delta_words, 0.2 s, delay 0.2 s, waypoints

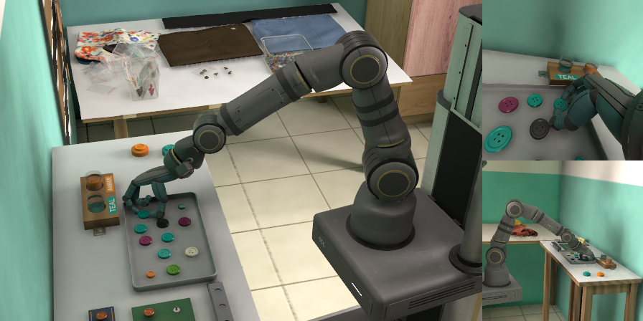R -193 845 1028, -17 88 -44, -94 0 35, 12, tips 15 20 91, 15 54 92, 5 37 62. Base. Camera 847, 0 57 82, 100 0 0

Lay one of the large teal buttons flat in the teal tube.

R left 5 up 21 cw 1 close 12t500504498i500498498m500500498 B500500500
